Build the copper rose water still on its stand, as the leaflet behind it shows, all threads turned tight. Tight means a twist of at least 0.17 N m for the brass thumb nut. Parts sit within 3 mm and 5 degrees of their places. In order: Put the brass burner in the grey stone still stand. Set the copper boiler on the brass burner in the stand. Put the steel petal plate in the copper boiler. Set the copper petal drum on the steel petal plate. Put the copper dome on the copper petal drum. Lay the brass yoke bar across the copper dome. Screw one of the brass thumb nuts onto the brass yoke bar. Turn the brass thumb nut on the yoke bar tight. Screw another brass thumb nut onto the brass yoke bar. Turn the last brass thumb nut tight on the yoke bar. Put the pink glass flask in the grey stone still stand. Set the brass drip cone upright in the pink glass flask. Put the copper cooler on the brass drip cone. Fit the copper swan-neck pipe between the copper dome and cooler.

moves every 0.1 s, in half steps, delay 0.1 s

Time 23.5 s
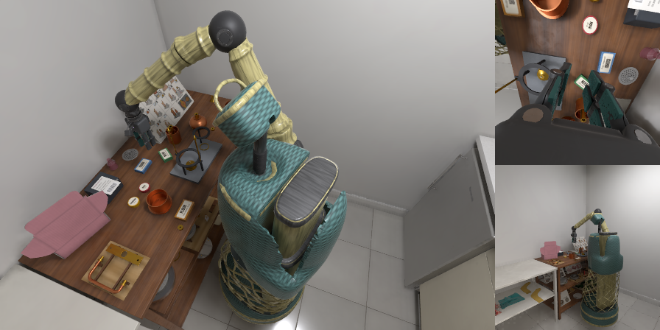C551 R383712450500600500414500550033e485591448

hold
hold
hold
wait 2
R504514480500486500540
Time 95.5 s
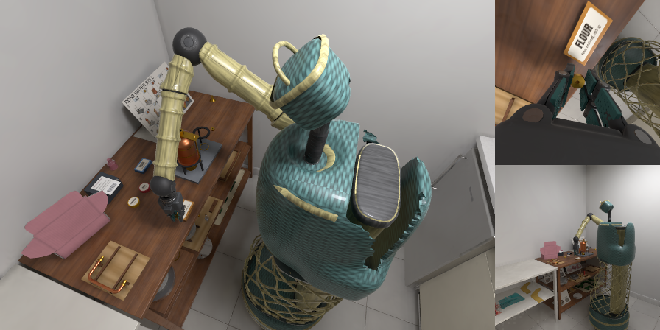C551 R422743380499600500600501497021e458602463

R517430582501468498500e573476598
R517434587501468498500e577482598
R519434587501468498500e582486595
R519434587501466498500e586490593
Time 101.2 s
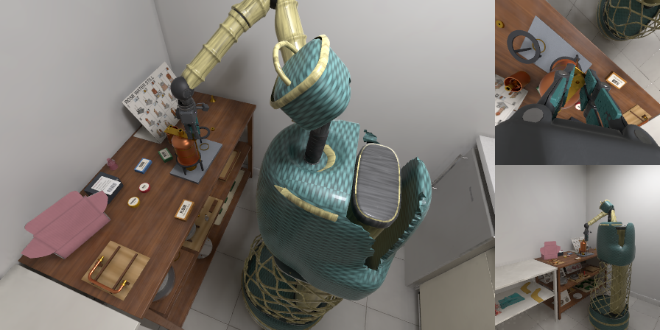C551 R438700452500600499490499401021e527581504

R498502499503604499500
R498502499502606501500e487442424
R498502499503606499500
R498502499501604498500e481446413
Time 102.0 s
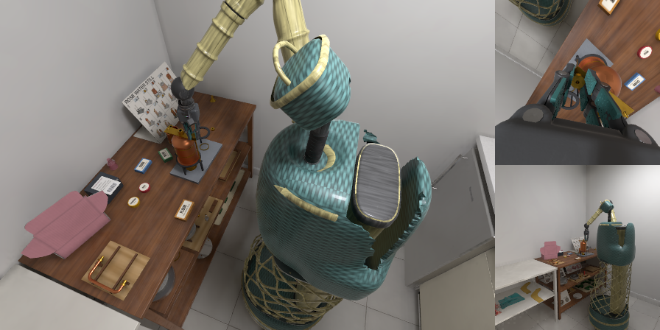C551 R438700452499600499401500511021e521558471

R500502500503604499500e472468398
R500502500503606499500
R500500500501598498500
R500500500501562498500e481492439
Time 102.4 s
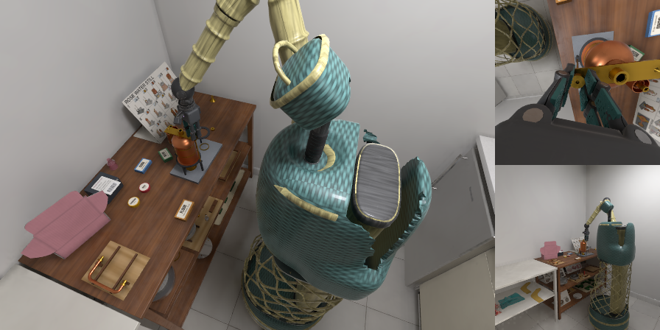C551 R438700452499600499437500578021e516551450

hold
R500500500501502498500
hold
R500500500501500498511
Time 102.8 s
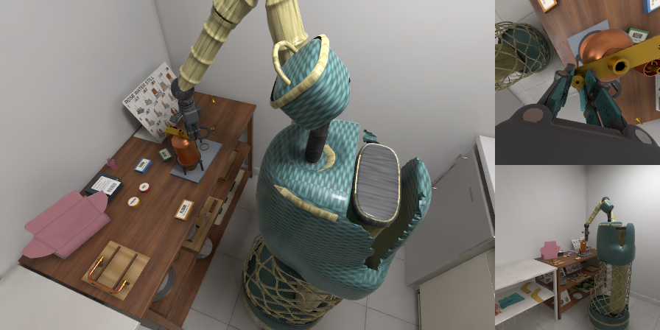C551 R438700452499600500452500588021e514550442

hold
hold
R501500498500498500500
R501500498500492500500
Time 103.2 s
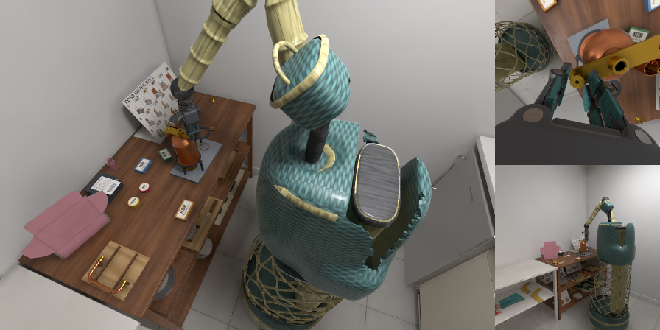C551 R438700452500600500452500588032e514550442

R500500500500456500500e511508543
R500500500500416500500
R499502502500398500500e523522598
R500502500500394500500
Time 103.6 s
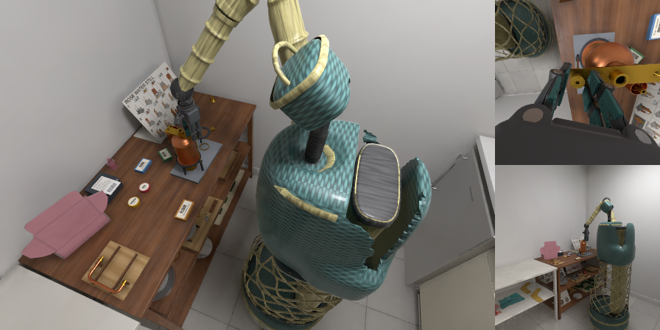C551 R438701452500600500415500552032e517553456

R499500497498394499500
R501500498498396499500e523540600
R500500500498394499500
R499500502499394502500e520550596
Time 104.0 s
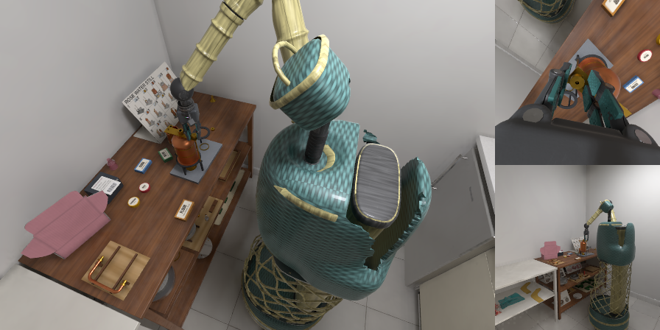C551 R438701451500600500401500485032e521559471

R498500499499396502500
R499500497500396500500e513558585
R501500498500394500500
R500500500498394499500e509560575
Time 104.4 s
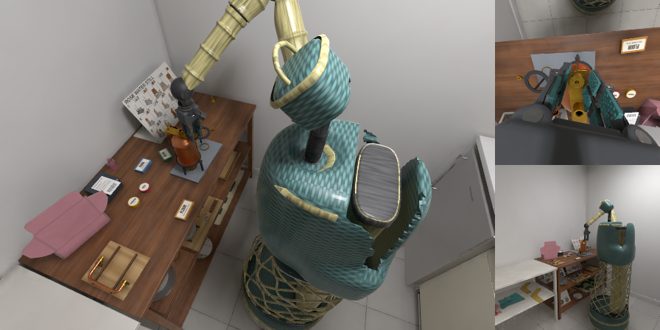C551 R438701451500600500441500419032e525570491

R500500500498394499500
R501502498500394500500e504556560
R501502496500394500500
R501500498500396500500e503554546
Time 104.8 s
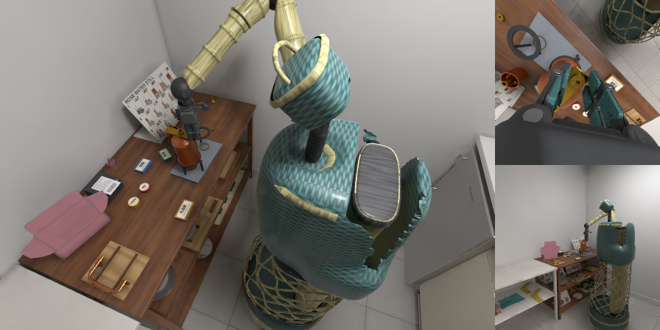C551 R438701452500600500526500404032e527585508

R498500499500394500500
R498500499500394500500e501550539
R499500497498394499500
R501500498498394499500e500544532
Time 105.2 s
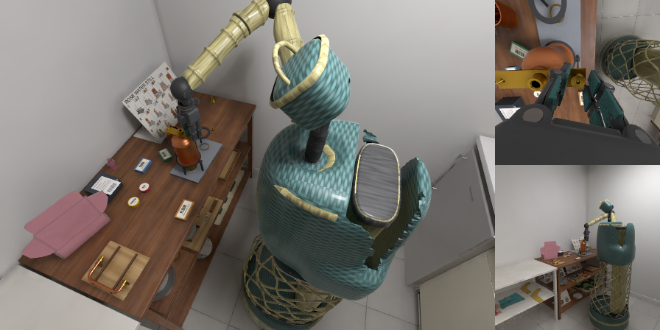C551 R438701452500600500582500443032e527593515

R500500500500394500500
R500500500500396500500e499540525
R501500498500394500500
R500500500500394500500e499538523
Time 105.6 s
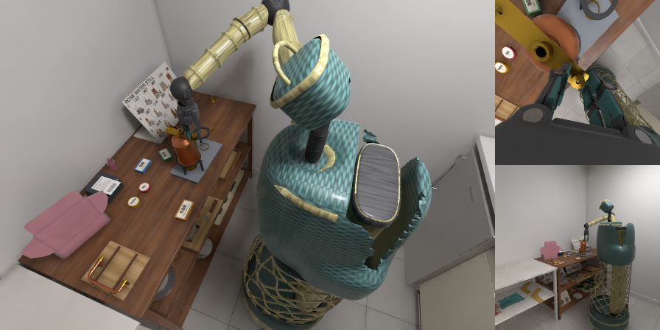C551 R438701452500600500598500518032e527602521

R501502498498396499500
R499502497498394499500
R498500499500394500500e500532517
R501500498500394500500
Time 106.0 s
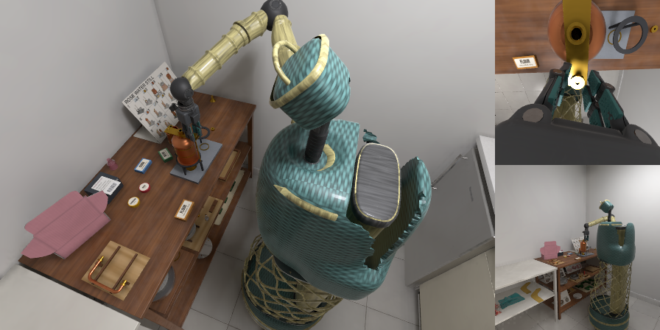C551 R438701452500600500556500583032e526609525

R501500498500394500500
R500500500498402499500e499530514
R500500500498440499500
R500500500500478500500
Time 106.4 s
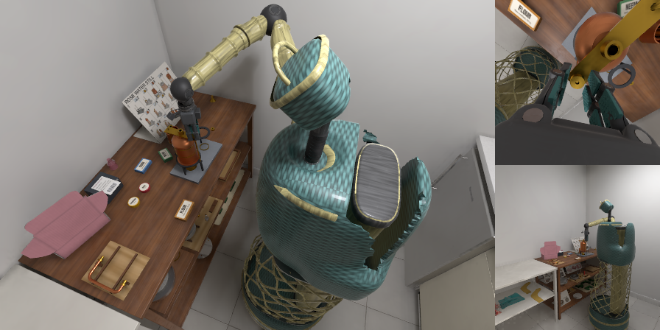C551 R438701452500600500486500599032e526615528

hold
R500498496500500500468
hold
hold
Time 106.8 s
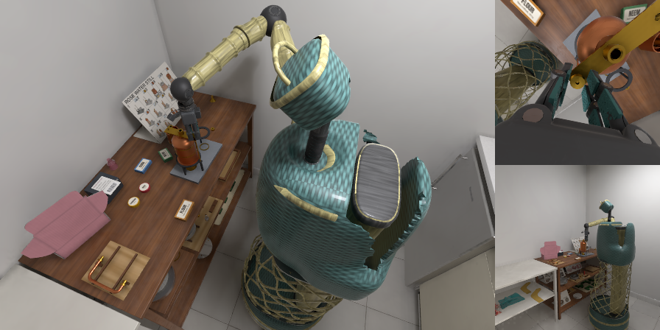C551 R438701452500600500482500598022e526616528

hold
R498500499500508500500
R498500499500544500500
R498500499500584500500e502478490
